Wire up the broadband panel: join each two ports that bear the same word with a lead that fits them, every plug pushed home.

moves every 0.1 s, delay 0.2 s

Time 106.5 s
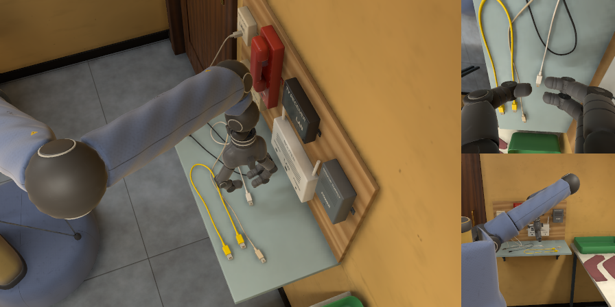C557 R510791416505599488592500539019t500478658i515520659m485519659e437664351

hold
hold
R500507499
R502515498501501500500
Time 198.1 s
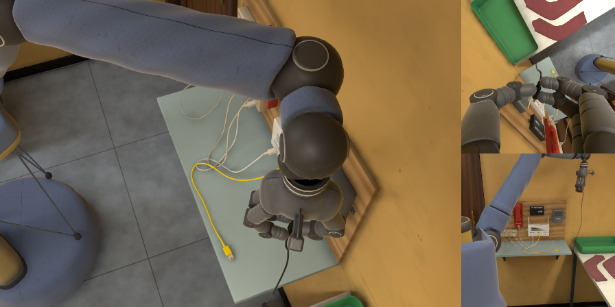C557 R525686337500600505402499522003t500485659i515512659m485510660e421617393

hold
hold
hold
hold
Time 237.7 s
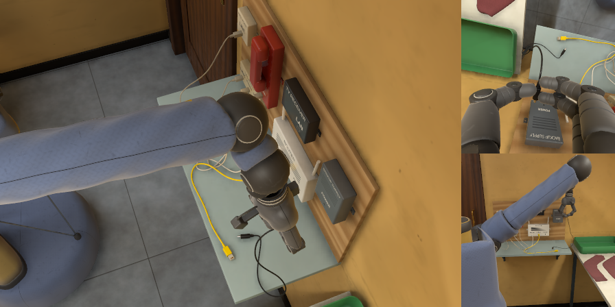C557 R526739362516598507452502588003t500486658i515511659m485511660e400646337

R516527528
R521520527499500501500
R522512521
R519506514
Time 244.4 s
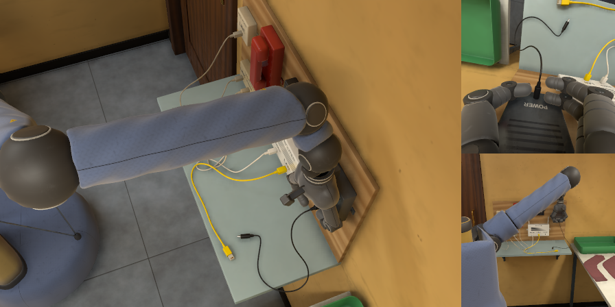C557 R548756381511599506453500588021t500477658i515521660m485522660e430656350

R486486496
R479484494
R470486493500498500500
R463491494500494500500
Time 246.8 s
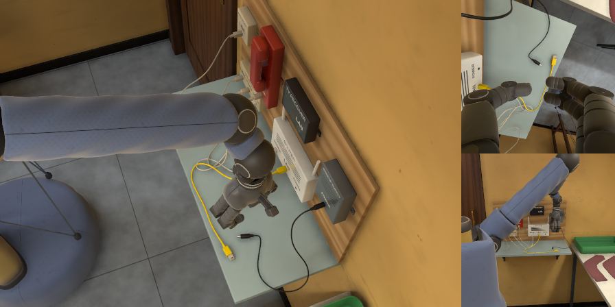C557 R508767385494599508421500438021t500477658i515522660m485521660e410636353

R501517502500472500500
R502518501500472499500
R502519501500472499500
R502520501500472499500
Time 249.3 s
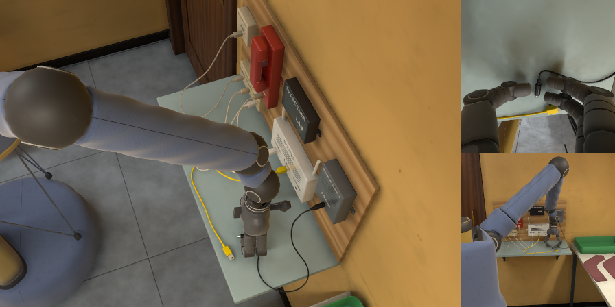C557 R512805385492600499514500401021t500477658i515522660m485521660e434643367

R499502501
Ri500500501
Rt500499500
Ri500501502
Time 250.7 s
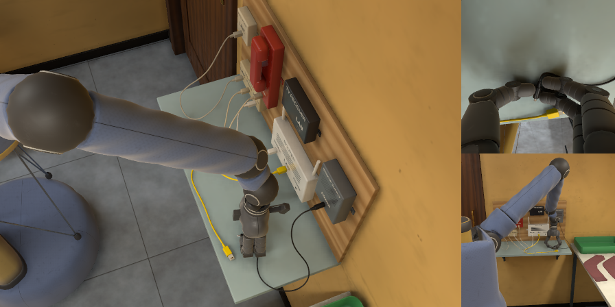C557 R511807385492600499514500401007t500484658i515516659m485512660e435645366

Rt500501499i500501500m500498499
Rt500505498i500501500m500496498
Rt500507497i500498499m500494497
Rt500507497i500497499m500494497
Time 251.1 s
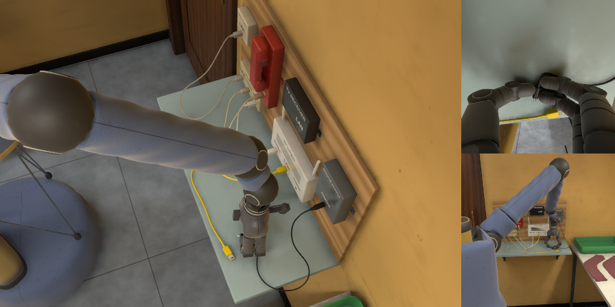C557 R511807385492600499513500401006t500483658i515513659m485512660e434645366

Ri500496499m500494497
hold
R498499500
R498498500t500506497i500496499
R498496501m500493497
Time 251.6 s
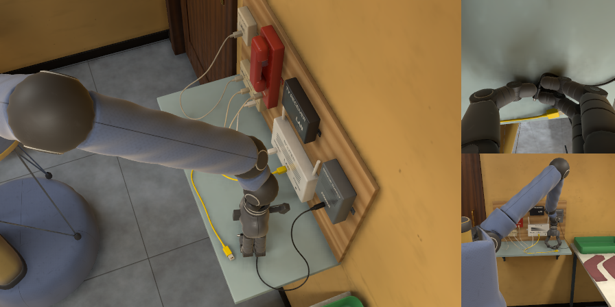C557 R511807385492600499514500401004t500486658i515514658m485511660e435645366

R499493501
R499491500
R499490500
R498489500
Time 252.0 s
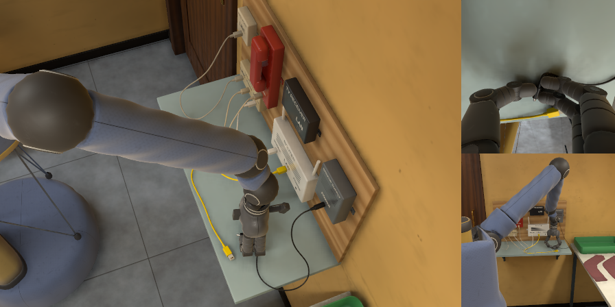C557 R511806385492600499514500401003t500486658i515514659m485510660e434644366

R499488500
R499489500
R499490500
R498492500
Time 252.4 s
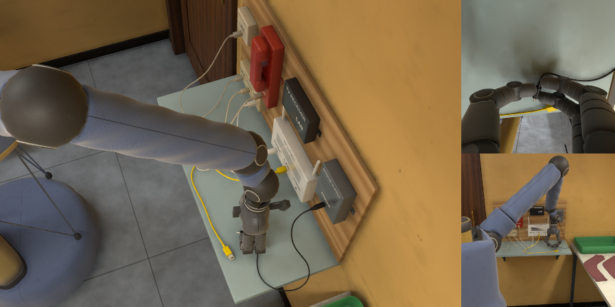C557 R511803385492600499514500401003t500486658i515514659m485510660e432642367

R499494500
R499496500
hold
hold
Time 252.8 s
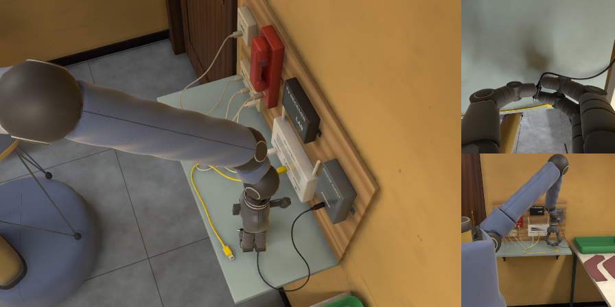C557 R511799385492600499514501401003t500486658i515514659m485510660e431640368

R493492504499506500500
R487486509499512500500
R485482512500519500500
R486483512500525500500
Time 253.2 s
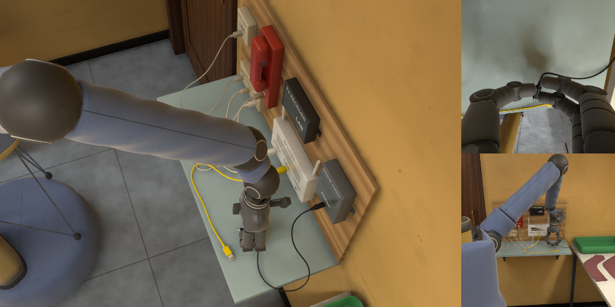C557 R511798386491600499511500401003t500486658i515514659m485510660e430640367

R489485510500528500500
R491487509501529501500
R493488507501529501500
R495489506501529501500
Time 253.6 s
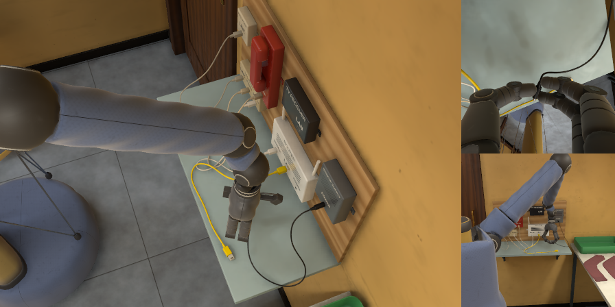C557 R505792390492600501478499403003t500486658i515514659m485510660e424638362

R496490506501529501500
R496491505501528501500
R498492505501528500500
R499493505500529500500
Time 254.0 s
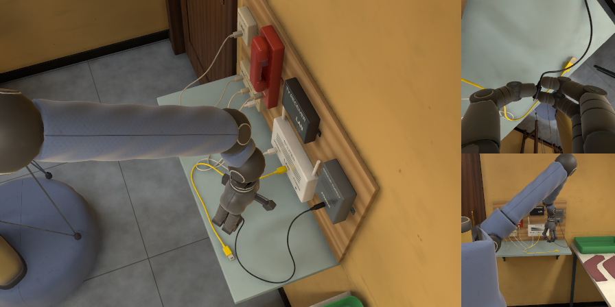C557 R504788393492600506439500421003t500486658i515514659m485510660e419641354

R501494505500529500500
R502494505500529500500
R503495504500528500500
R504495504500528500500
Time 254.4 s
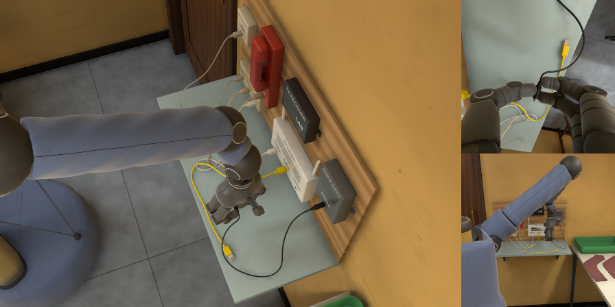C557 R504786395496600509412500452003t500486658i515514659m485510660e416645348

R505495504500529500500
R506495504500529500500
R507496504500528500500
R509497504501528500500
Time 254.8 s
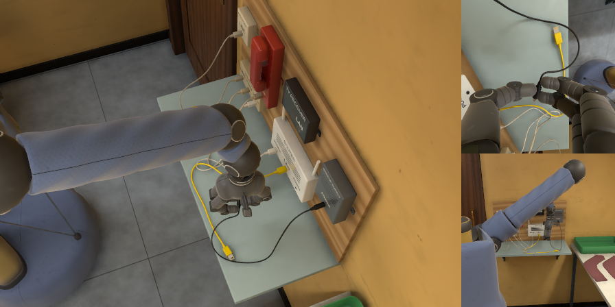C557 R506784397499600510401500487003t500486658i515514659m485510660e415650343

R511498504501529499500
R512499505500529499500
R512501506500529499500
R513502506501529499500
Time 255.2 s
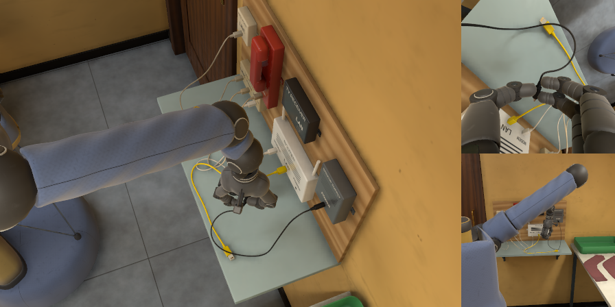C557 R510783399503599510404500528003t500486658i515514659m485510660e416655340

R517503507501528499500
R522503507501527499500
R524504508500520499500
R522504508500513500500
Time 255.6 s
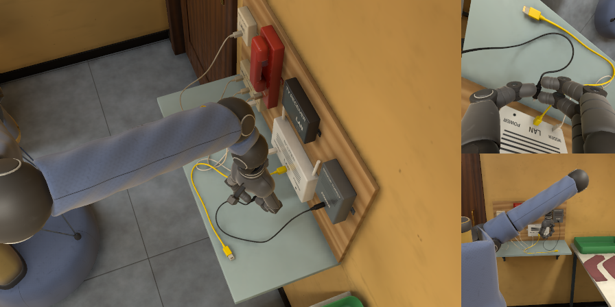C557 R516785401508599508424501565003t500486658i515514659m485510660e421661339

R517503507500507500500
R512501505500504499500
R506500503
R503498502
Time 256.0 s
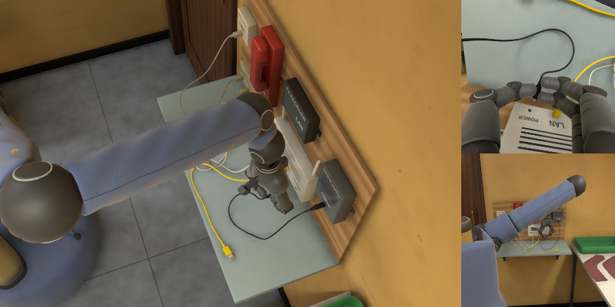C557 R527787404510599506445500583003t500486658i515514659m485510660e429667342

R501498501
R501499501
hold
hold
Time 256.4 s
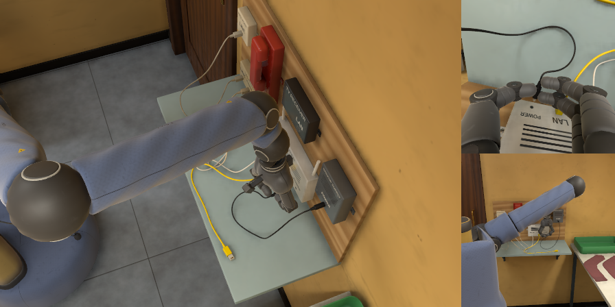C557 R529787405511599506446501584003t500486658i515514659m485510660e431668343

hold
R500497501
R502497502500501501500
R506498503
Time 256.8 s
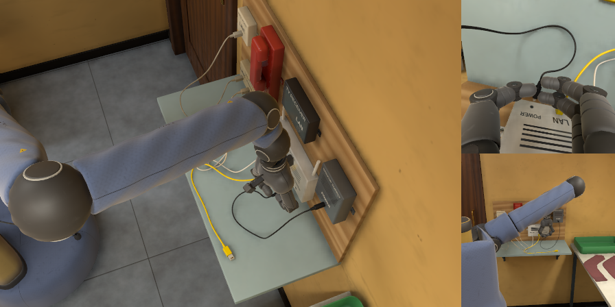C557 R530788406511599506446501584003t500486658i515514659m485510660e432669343

R509499504
R508501504
R506503503
R504503502
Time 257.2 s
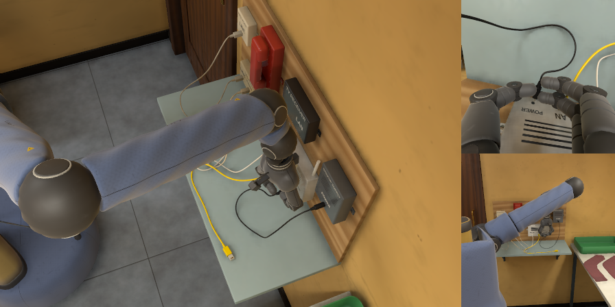C557 R533788407510599506446500584003t500486658i515514659m485510660e435670345

R503502502
R502500502
R502500502
R502499501
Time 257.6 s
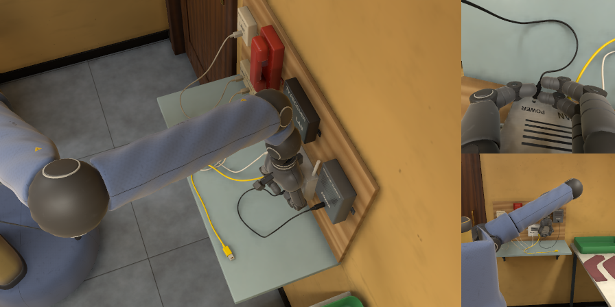C557 R535790408510599506446501584003t500486658i515514659m485510660e437672346

R502498501
R503497501
R503496501
R503495502
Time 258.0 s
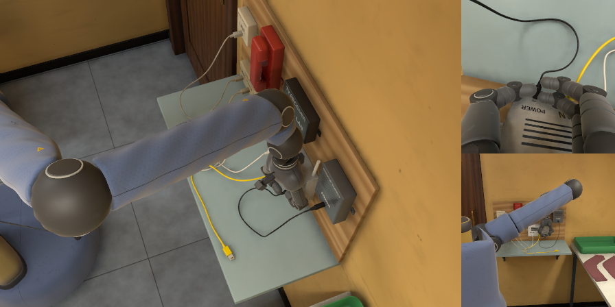C557 R536790408510599506446501584003t500486658i515513659m485510660e438673346

R503495502
hold
R501496501
hold
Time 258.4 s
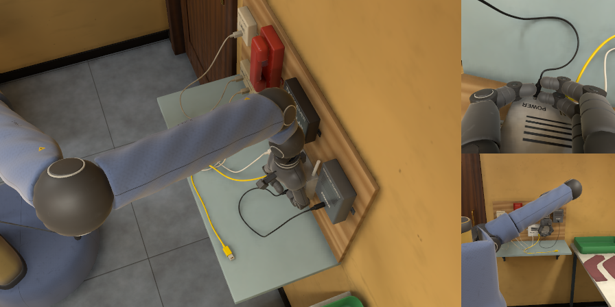C557 R537789409510599506446501584003t500486659i515513659m485510660e439673347

hold
hold
hold
R500496501t500512492i500492496m500489494
Rt500518488i500487494m500484491
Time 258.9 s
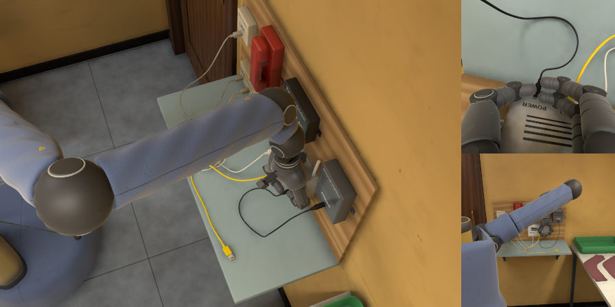C557 R537789409510599505446501584003t500485659i515513659m485510660e439673347

R501495501t500519487i500486493m500483490
R502495502t500520486
R503495503m500482489
R504495503
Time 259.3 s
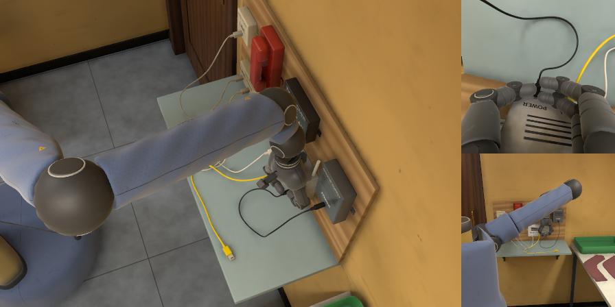C557 R537789408510599505446501584002t500486659i515511659m485510661e439673347

R505495504
R505495504
R506495504
R506495504
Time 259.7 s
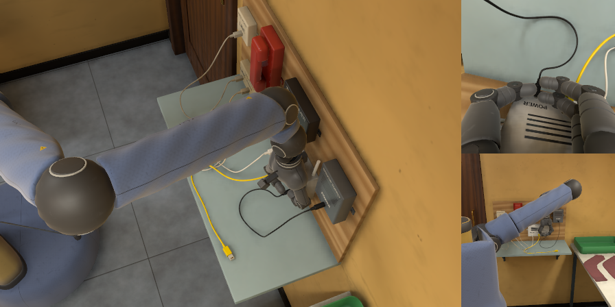C557 R538789408509599505446501584002t500486659i515511659m485510661e439673348

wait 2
R502496502t500510493i500493496m500490495
R499497500t500500501i500499500m500499500
R498497500t500498500i500501500m500501500
Rt500497500i500503500m500503500
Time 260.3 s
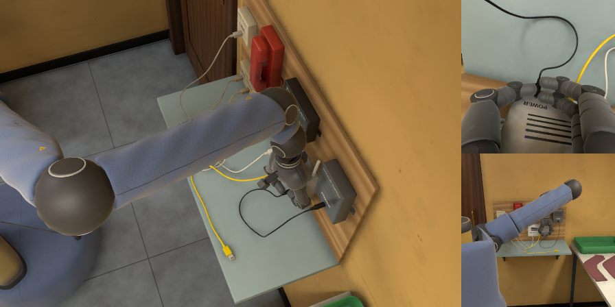C557 R538789408510599506446501584002t500486659i515511659m485510661e439673347

R499498500t500496500i500504500m500504500
Rt500497500i500504500m500504500
R496498499i500501500m500504500
R494498499m500504500
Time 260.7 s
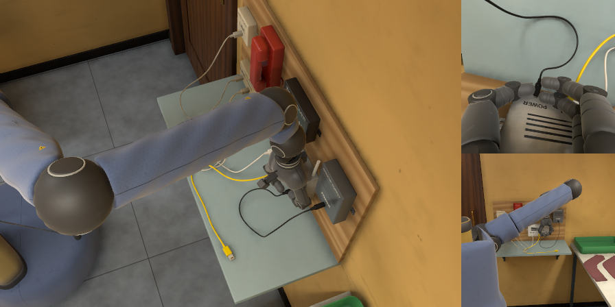C557 R538789408510599506446501584008t500482660i515515659m485512661e439673347

R493498498m500504500
R494498498t500501500m500502500
Ri500501501m500500499
Rt500501499
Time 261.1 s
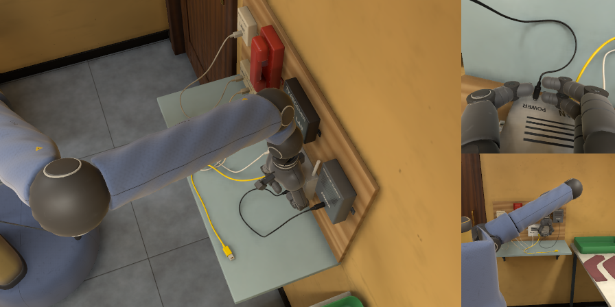C557 R536789408510599506446501584012t500481659i515515659m485517661e437672346

R498499500
hold
hold
hold
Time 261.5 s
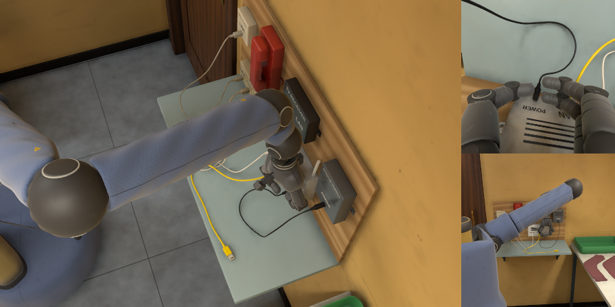C557 R535789408510599506446501584011t500482659i515516660m485517660e437672346

R499499500t500505500i500495500m500495500
R499501499
Ri500495500m500495500
R499499500t500499500i500495500m500499500
Ri500495500
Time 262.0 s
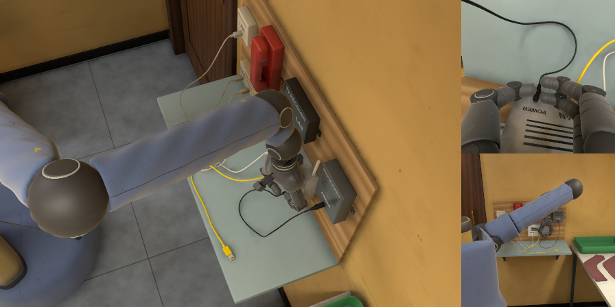C557 R535789407510599506446501584005t500486659i515513660m485513660e437672346

Ri500494500
R500499500i500494499m500501500
R501498500i500493499
R502498501t500504498i500496497m500497499
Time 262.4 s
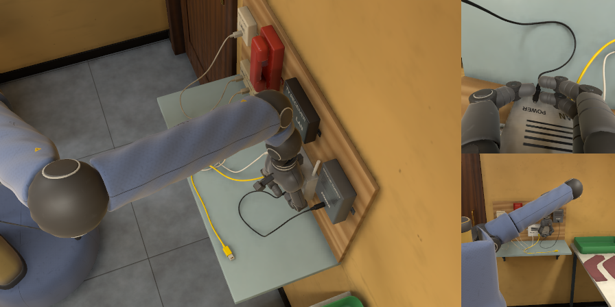C557 R535790407510599506446501584004t500484659i515509662m485513660e437672346

R504498502t500505498
R506498503i500496497m500496499
R507498504i500496498m500498499
R508498504t500503499
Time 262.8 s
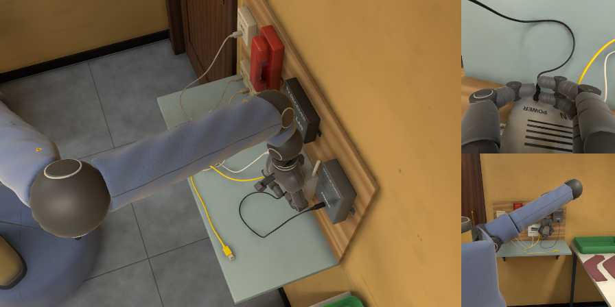C557 R536790407510599505446501584002t500485658i515509661m485512660e438672346

R506499503t500504498i500495497m500497499
R504499502
hold
Rt500505497i500493496
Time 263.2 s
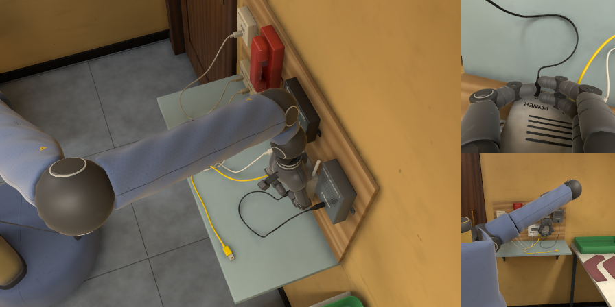C557 R538789408510599505446501584003t500485659i515510662m485512660e439673347

Rm500496498
hold
R500498501t500506497i500492496m500495498
R496498499
R492498497t500507496i500491495m500494498
R488498495
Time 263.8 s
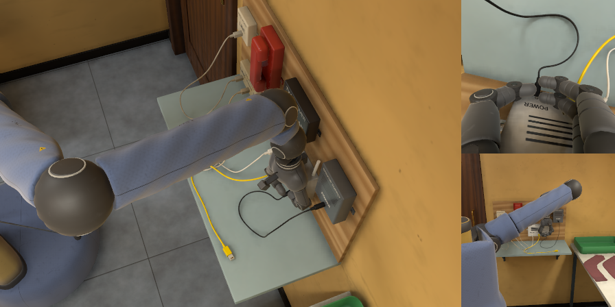C557 R538789408510599506446501584003t500485659i515510662m485512659e439673347

R484497491t500509495i500490495m500494497
R481498487500501500500
R483503484500502501500t500510494i500490494m500493496
R488507484500503502500
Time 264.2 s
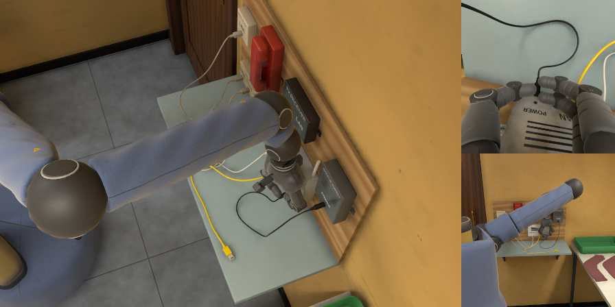C557 R534789406510599506446501584002t500485659i515510662m485511660e435671345

R494513486500503502500i500489494
R498517489499503502500t500511493i500489493m500492495
R501520493
R502521497
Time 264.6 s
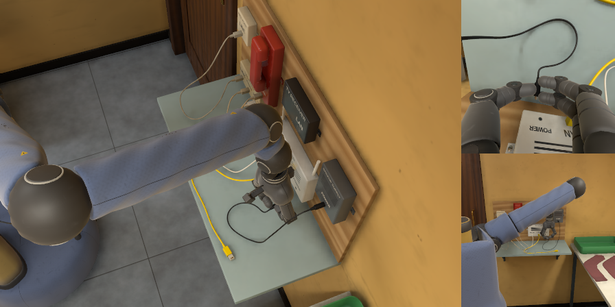C557 R529793400509599505449500586002t500485659i515510662m485511660e432670342

R501518499500501500500t500512492i500488492m500491495
R499514500
R499510500t500513491i500487492
R499507500
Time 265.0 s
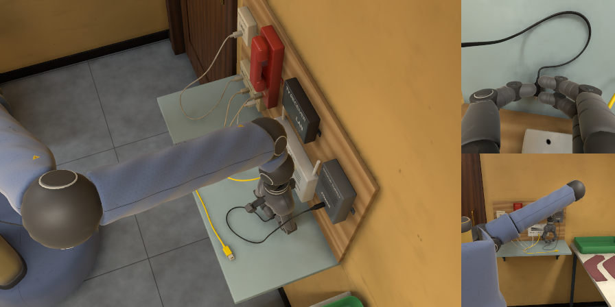C557 R530802398507600504451500587002t500485659i515510662m485511660e435674342

R499504500t500514491i500486492m500490494
R498502500
Rt500515490i500486491m500489493
Ri500485491
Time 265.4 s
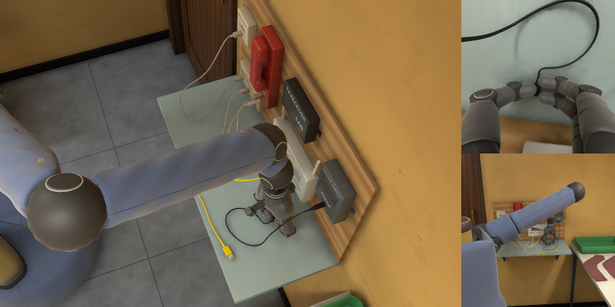C557 R530806398507600504452500588002t500485659i515510662m485511660e436676342

Rt500516490m500488493
Rt500516489
Rt500513492i500488493m500491495
Rt500504498i500496498m500497499
Rt500499500i500501500m500501500
Rt500498500i500502500m500502500
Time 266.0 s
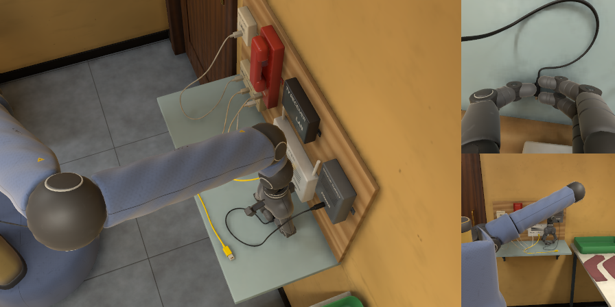C557 R530806398507600504452500587002t500485659i515510661m485511660e436676342

Rt500496500i500504500m500504500
Rt500495500i500505500m500505500
R499498500t500490500i500514500m500508500
Rt500495500i500515500
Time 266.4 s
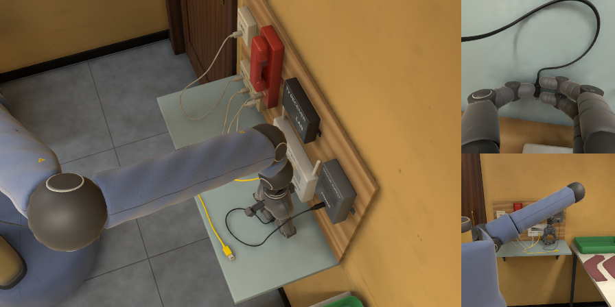C557 R530806398507600504452500587007t500482659i515511660m485514660e436677342

Ri500513499
Rt500501500i500503500
Ri500497500
hold
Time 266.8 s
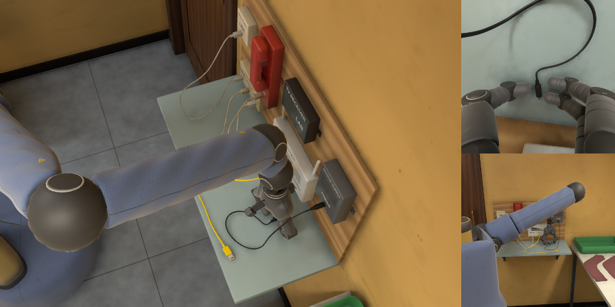C557 R530806398507600504452500587024t500476659i515525660m485521660e436677342

hold
hold
R498498500
R496498498
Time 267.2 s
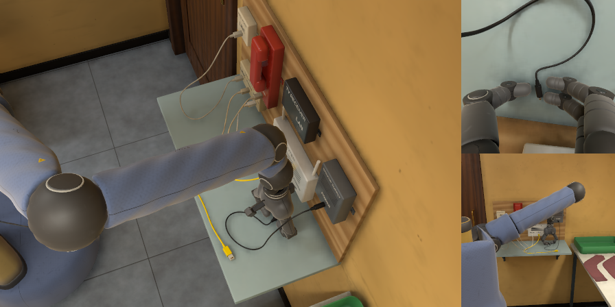C557 R530806398507600504452500587022t500477659i515522660m485521660e436677342

R494499496
R495500497
R497502499
hold
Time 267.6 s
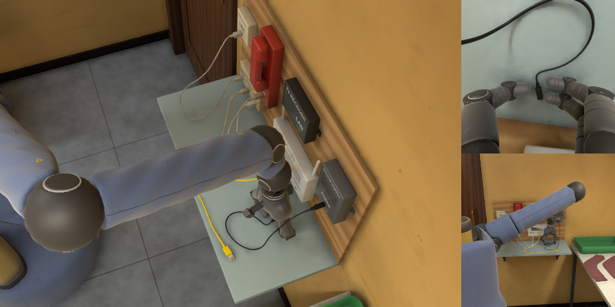C557 R529806397507600504452500587022t500477659i515522660m485521660e435676342

hold
hold
R499499500500491500500i500500502
R500497501500483499500
R501498502500480499500i500501502
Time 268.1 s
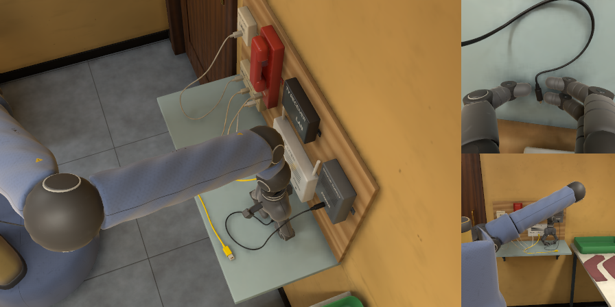C557 R529807397507600504452500588022t500477659i515521659m485521660e435676342

R500500502500482500500
R500501501500489500500
Ri500500501
R499501499
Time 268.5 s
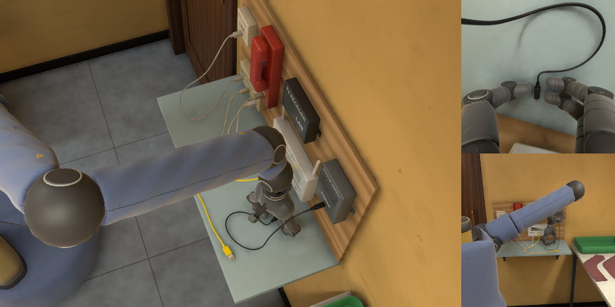C557 R529806398506600506431499573022t500477659i515522660m485521660e436674343

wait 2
Rt500505500i500495501m500495500
R499500500
Rt500505500i500495500
Rt500503500i500496501m500495500
